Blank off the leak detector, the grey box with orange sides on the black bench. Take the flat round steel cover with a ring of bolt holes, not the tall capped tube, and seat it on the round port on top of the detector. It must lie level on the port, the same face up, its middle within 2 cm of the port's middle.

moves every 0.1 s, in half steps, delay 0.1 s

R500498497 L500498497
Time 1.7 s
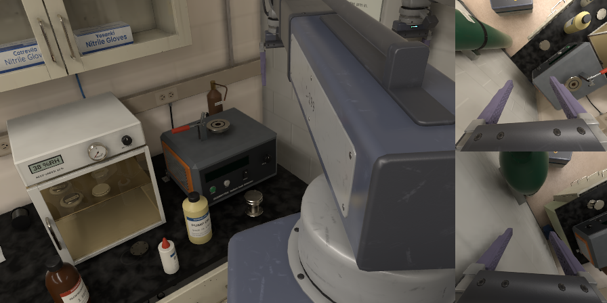C533 R616603489500600500400500502080e616540464 L531603490500600500400500502080e531540465

R489498498 L490498494
R473498497 L472498486503498500500
R453496496 L450498475506494500500
R437496493 L433496467508494499500
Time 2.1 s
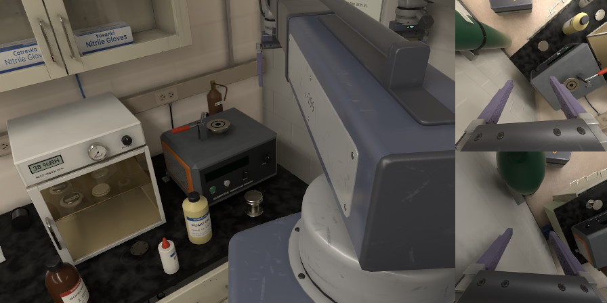C533 R613603489500600500400500502080e614540464 L528603489500600501400500501080e529540464

R423496491 L417496461510492501500
R416496487 L411496459510492501500
R411498480 L406496455510492501500
R411498474 L404496455510492501500
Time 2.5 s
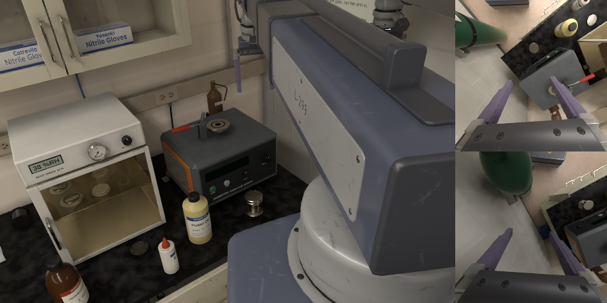C533 R597603487500600500400500502080e601540462 L511603481500600508400500495080e516540453

R413498469 L402494454511490502500
R414498464 L402494454511490502500
R418498457 L402494454511492502500
R423498451 L404494455511492502500
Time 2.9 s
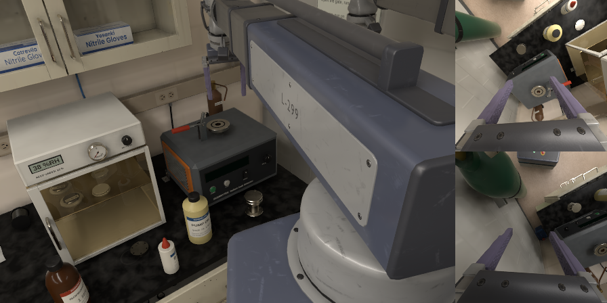C533 R579603481500600500400500502080e585540457 L491602472499599515401500489080e499540439

R430498441 L404494455511490502500
R435498435 L404492455510490504500
R444498427 L404492455509492502500
R451496422 L404492455510492504500
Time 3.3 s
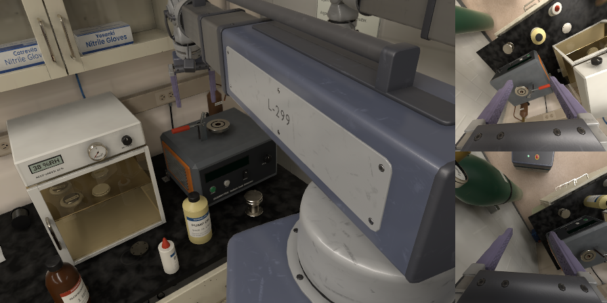C533 R564603469500600500400500502080e573540446 L470601463496597523402500482080e484540427

R459498419 L405492456510490504500
R466498414 L404490455510490504500
R475498411 L404490455511492502500
R480498408 L402490454510492504500
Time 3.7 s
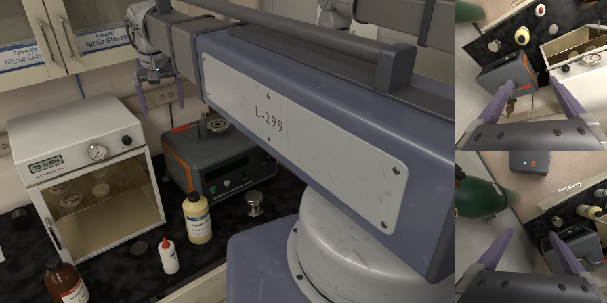C533 R557603454500600500400500502080e566540430 L453600455493596528403500477080e469540415

R487498409 L406490455510490504500
R493498408 L405488456510490504500
R497498412 L409488458510492504500
R499498422 L421490462507492504500
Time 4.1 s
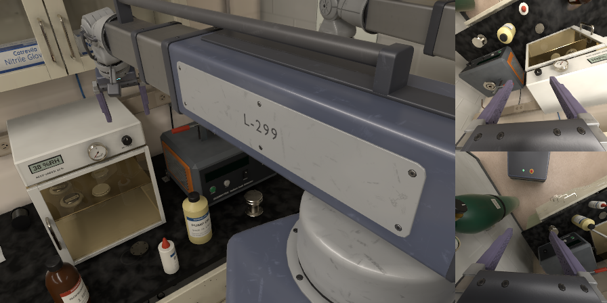C533 R553603433500600500400500502080e564540412 L430598445489593536405501470080e454540404

R505498437 L436492470506494502500
R505498451 L450492478506494502500
R504498471 L471494485
R502498489 L490496494
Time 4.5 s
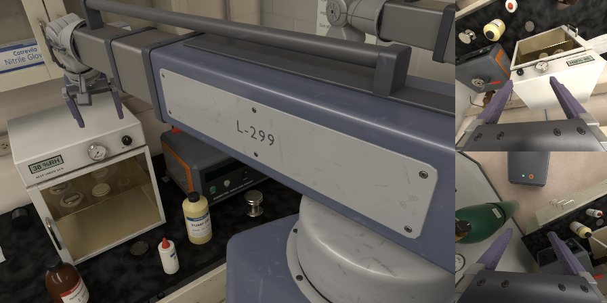C533 R553603421500600500400500502080e565540399 L417597439486591540406501466080e443540396

hold
hold
R503498500
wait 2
L504496498
R504498498
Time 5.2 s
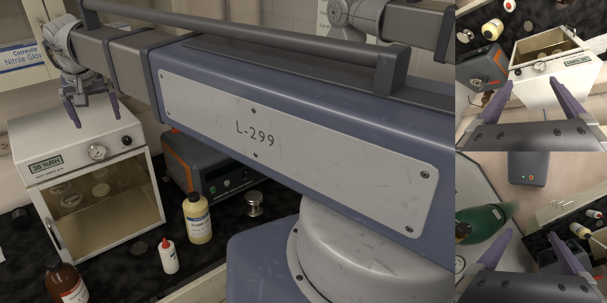C533 R553603420500600500400500502080e565540398 L416597439486591540406500466080e442540396

hold
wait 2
L503498500
R503502500 L503500500
R503508500e500510500 L503506500e503510500
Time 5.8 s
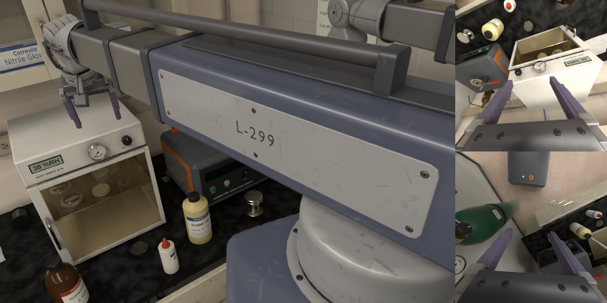C533 R553603420500600500400500502080e565540398 L416597439486591540406500466080e443540395

R503516500e500516500 L503514500e501516498
R503522500e500524500 L503520500e501524498
R503530500e500530500 L503528500e501530498
R501536498e500538500 L503534500e501538498
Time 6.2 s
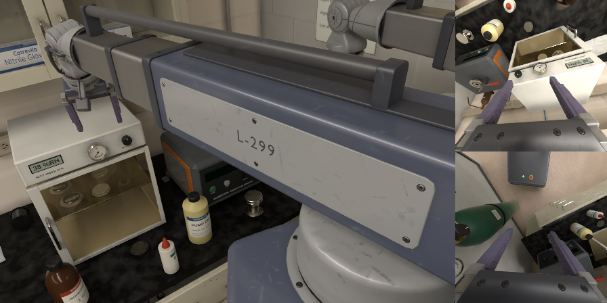C533 R554606420500600500400500502080e565543398 L417600439486591540406500466080e443543395

R501542498e500542500 L503542500e500542500
R502548501e500544500 L501546498e500544503
R502554501e500548500 L501552498e499548504
R503558500e500546500 L501556498e498546506
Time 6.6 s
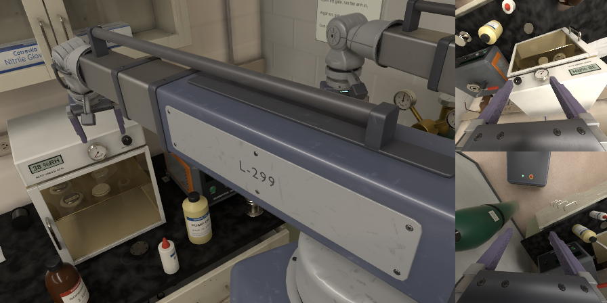C533 R554614420500600500400500502080e565552398 L417609439486591540406500466080e443552396

R501558498e500546497 L503556500502500501500e498546506
R501556498e500546500 L503552500e500546503
R503558500e500546500 L503552500e500546500
R503560500e500546500 L502554501e499546502
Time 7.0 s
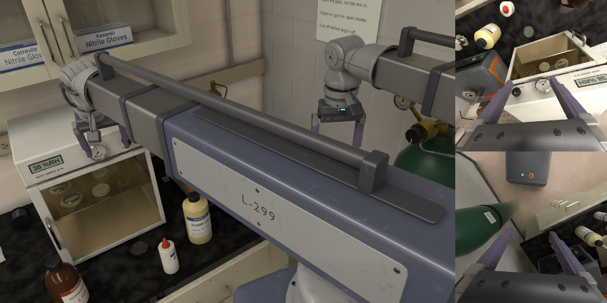C533 R553625420500600500400500502080e565562398 L417619438486591538406500466080e443562396

R503558500e500546500 L500554500e497546503
R501558498e500546500 L501554498e499546502
R501558498e500546500 L501554498e500546500
R503558500e500546500 L503554500e500546500
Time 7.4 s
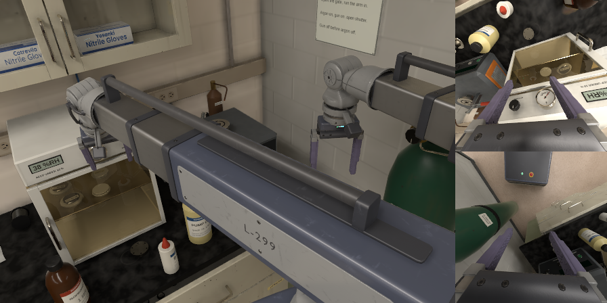C533 R554633420500600500400500502080e565572398 L416628439486591538406500466080e443572396

R502558501e500546500 L503554500e499546502
R502560501e500546500 L503554500e500546500
R501560498e500546500 L503556500e499546502
R501556498e500546500 L503552500e500546500
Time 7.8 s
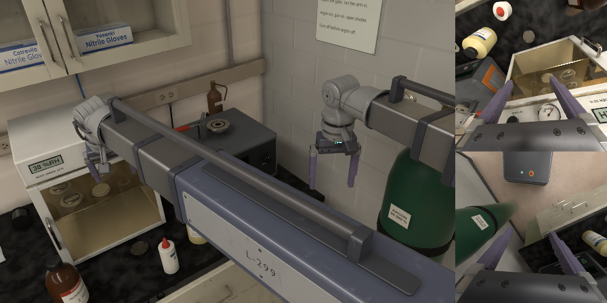C533 R554645420500600500400500502080e565582398 L417639439486591538406500466080e443582396

R501558498e500546500 L501552498e500546500
R503558500e500546500 L501552498e499546502
R503560500e500546500 L500554500e499546502
R502560501e500546500 L502556501e497546503
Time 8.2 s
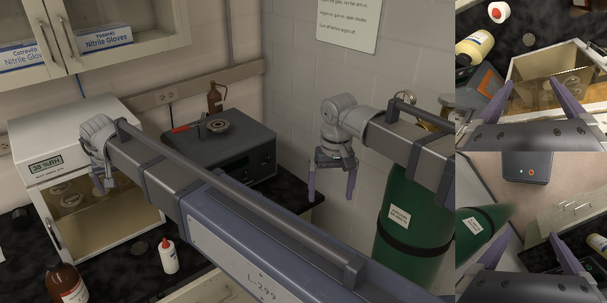C533 R554653420500600500400500502080e565592397 L417648438486591538406500466080e443592396

R502560501e500546500 L503554500e499546502
R501556498e500546500 L503552500e501546498
R501560498e500546500 L501554498e500546500
R501558498e500546500 L501554498e499546502
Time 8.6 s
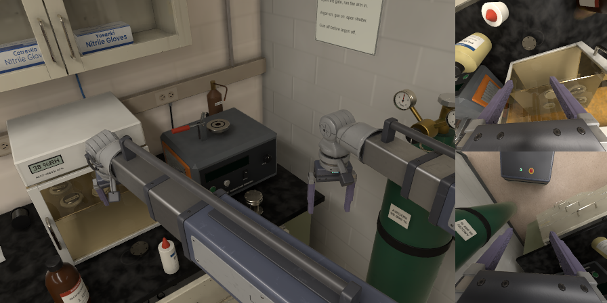C533 R554665420500600500400500502080e565602398 L417659439486591538406500466080e443602396

R502558501e500546500 L501554498e499546502
R503560500e500546500 L502554501e499546502
R503558500e500546500 L502552501e500546500
R501558498e500546500 L503552500e500546500
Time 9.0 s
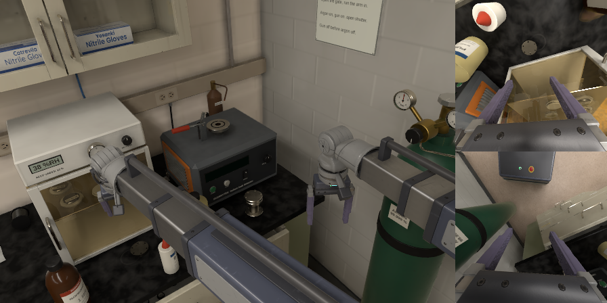C533 R554675420500600500400500502080e565612398 L417669438486591538406500466080e443612396

R500556500e500546500 L501552498e500546500
R500558500e500546500 L501554498e499546502
R503558500e500546500 L501554498e499546502
R503558500e500546500 L503554500e499546502
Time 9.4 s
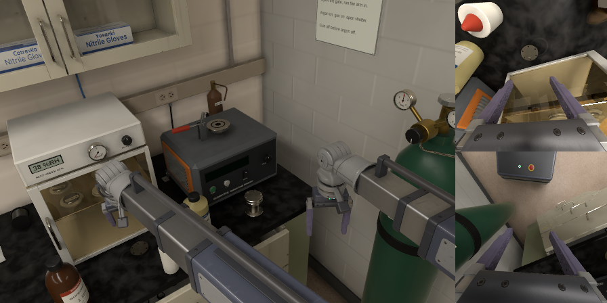C533 R553685420500600500400500502080e565622398 L417679438486591538406500466080e443622396

R503558500e500546500 L502552501e499546502
R500556500e500546500 L502552501e500546500
R500552500e500546500 L501546498e500546497
R501544498e500546500 L501540498e504546493
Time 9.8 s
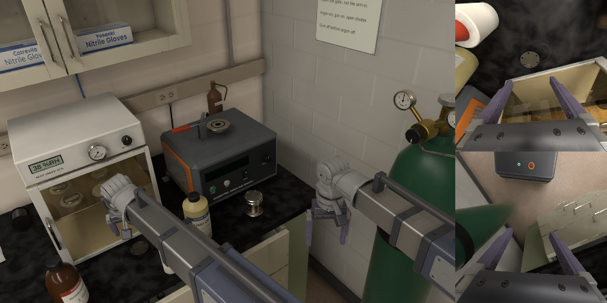C533 R554695420500600500400500502080e565632398 L417689439486591538406500466080e443632396

R503534500e500536500 L501530498e501536496
R503522500e500524500 L502520501e500524500
R502512501e500512500 L502510501e500512500
hold
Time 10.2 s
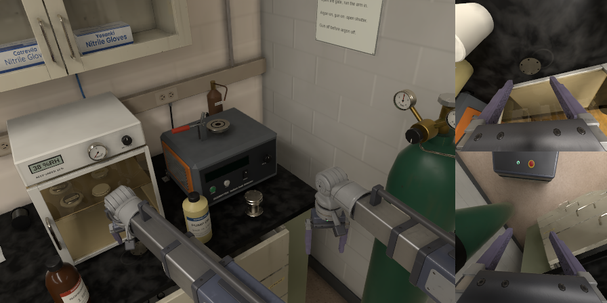C533 R554702420500600500400500502080e565639398 L417696439486591540406500466080e443639395

L501498498
R501498498
hold
hold
hold
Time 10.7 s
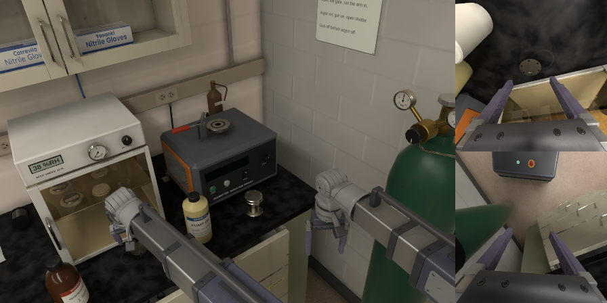C533 R554703420500600500400500502080e565640398 L417697439486591540406500466080e443640395

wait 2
R503502500 L503500500
L503502500
R501504498 L502502501
R500504500 L500502500
R500506500 L501504498
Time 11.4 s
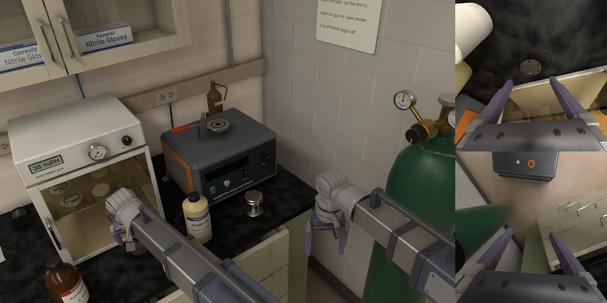C533 R554704420500600500400500502080e565641398 L417698439486591540406500466080e443641395

R502506501 L501504498
R503506500 L503506500
R503506500 L502506501
R501508498 L500506500
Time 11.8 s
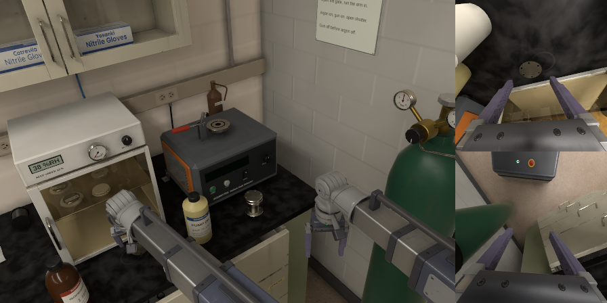C533 R554705420500600500400500502080e565642398 L417699439486591540406500466080e443642395

R500508500 L500508500
R500508500 L501508498
R500508500 L503508500
R501510498 L503508500
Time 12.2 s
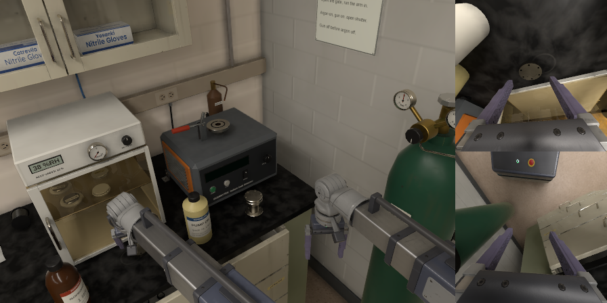C533 R554707420500600500400500502080e565644398 L417701439486591540406500466080e443644395

R503510500 L502508501
R503510500 L500508500
R502508501 L501508498
R500510500 L501508498
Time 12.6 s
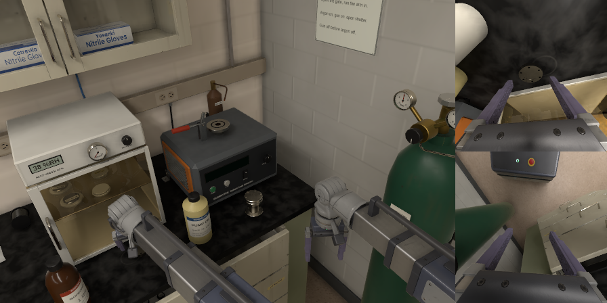C533 R554710420500600500400500502080e565647398 L417704439486591540406500466080e443647395

R501508498 L503508500
R501508498 L502508501
R503508500 L500506500
R502508501 L501506498
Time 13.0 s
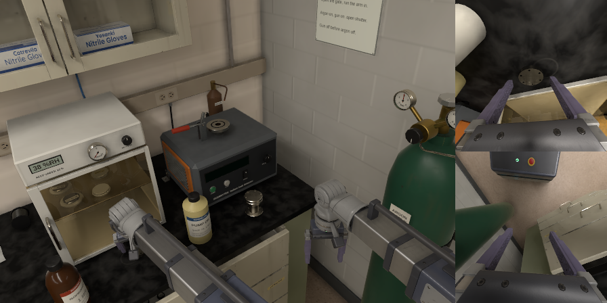C533 R554712420500600500400500502080e565649397 L417706439486591540406500466080e443649396

R500506500 L501506498
R501506498 L503504500
R501504498 L502504501
R503504500
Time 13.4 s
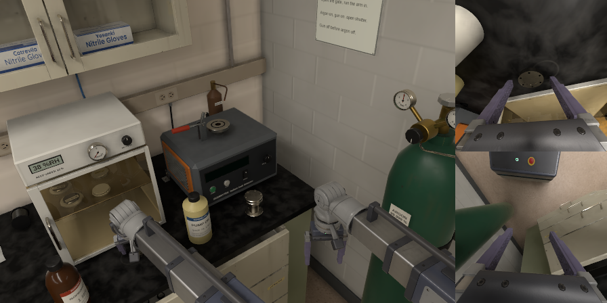C533 R554713420500600500400500502080e565650398 L417707439486591540406500466080e443650395

R502504501 L501502498
L501502498
hold
R501500498
